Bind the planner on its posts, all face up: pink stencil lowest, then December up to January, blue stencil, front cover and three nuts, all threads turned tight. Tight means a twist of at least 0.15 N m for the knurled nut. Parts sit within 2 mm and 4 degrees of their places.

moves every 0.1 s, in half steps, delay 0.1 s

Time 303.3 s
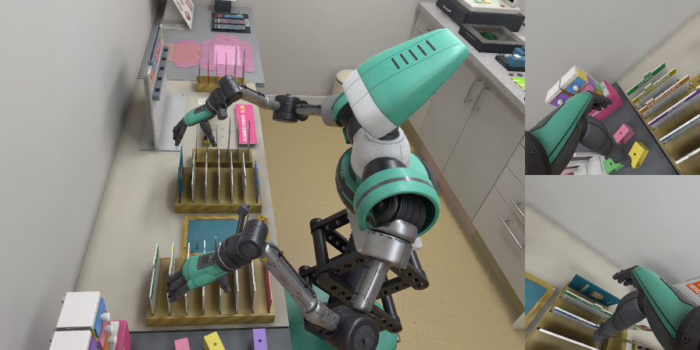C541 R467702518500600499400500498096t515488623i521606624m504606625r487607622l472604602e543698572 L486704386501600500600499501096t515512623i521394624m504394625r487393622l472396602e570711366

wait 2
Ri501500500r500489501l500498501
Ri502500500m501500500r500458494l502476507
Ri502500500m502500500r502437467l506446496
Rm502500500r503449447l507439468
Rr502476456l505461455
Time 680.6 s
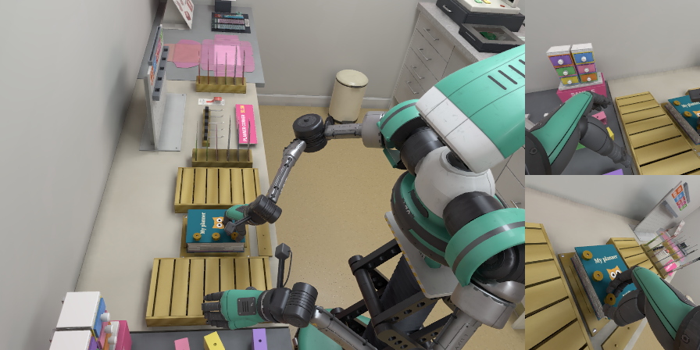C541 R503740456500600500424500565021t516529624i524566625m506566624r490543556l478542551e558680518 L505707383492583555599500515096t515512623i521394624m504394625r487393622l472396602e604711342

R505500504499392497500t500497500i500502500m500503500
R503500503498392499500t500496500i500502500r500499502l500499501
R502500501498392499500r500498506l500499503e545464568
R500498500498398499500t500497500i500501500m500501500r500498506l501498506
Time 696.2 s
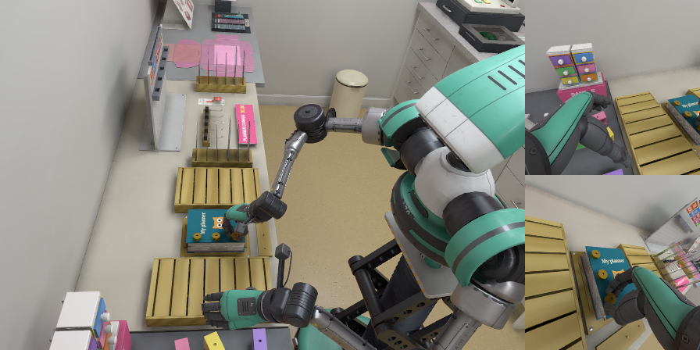C541 R503740456499600499436500577016t515533623i524563625m506565624r490541557l478541551e554678512 L505707383492583555599500515096t515512623i521394624m504394625r487393622l472396602e604711342

R504498501500528500500t500499500i500502500m500502500
R502498501500478500500t500499500i500502500m499502500
R501498503500432500500t500498500i500502500m500503500
R501498503500404500500t500496500i500504500m500503500e524466578
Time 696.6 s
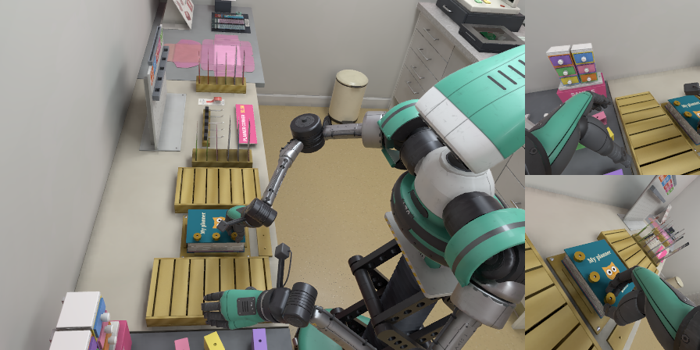C541 R504740456500600500448500586020t515531624i525566626m507567624r491540558l478541553e554679510 L505707383492583555599500515096t515512623i521394624m504394625r487393622l472396602e604711342

R503498503500394500500i500503500m500501500
R503498503498392499500t500496500i499503500m500499500r500500502l500499501
R501500503499392497500t500497500m500500501r500499503l500500502e547468578
R502500501498394499500t500497501r499501504l500500503
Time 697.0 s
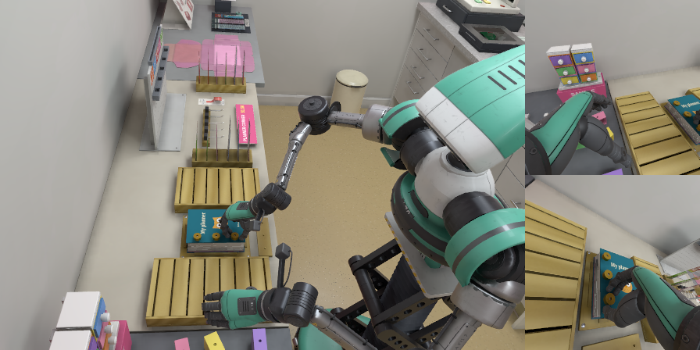C541 R504740457500600500402500518028t515527624i524570626m507569624r491540559l478540553e564670531 L505707383492583555599500515096t515512623i521394624m504394625r487393622l472396602e604711342

R502500501498396499500r499500504l500500503
R502498501498402499500l500500503e524464533
R499498502497416501500t501499500r500500502
R497498501496428500500r500500502
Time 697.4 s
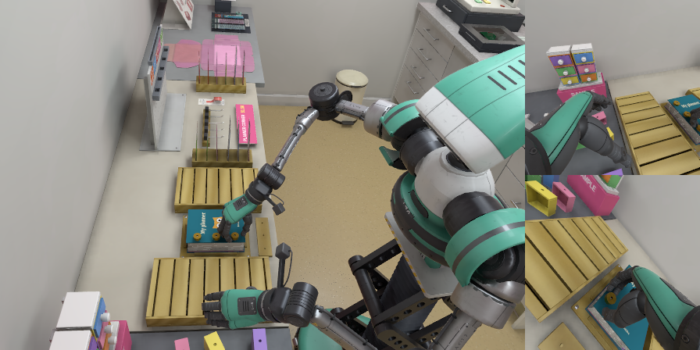C541 R504740457501600501416501446031t514524625i524570626m507570625r490540563l478540557e569664538 L505707383491583555599500515096t515512623i521394624m504394625r487393622l472396602e604711342

R499500502498434499500t500501500i500499500m500499500r500500502l500499501
R497496501498434499500r500500502
R497498501498434499500t500501500
R498498499497432501500i500499500l501500501
